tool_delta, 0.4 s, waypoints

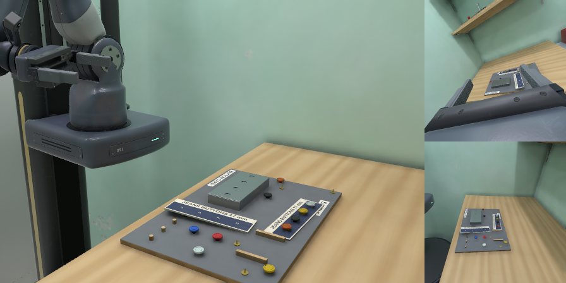R -232 103 800, 96 7 -26, -27 14 -95, 110. Camera 355, 0 29 96, 100 -2 0

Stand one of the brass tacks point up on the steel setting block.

R497510516499495500457
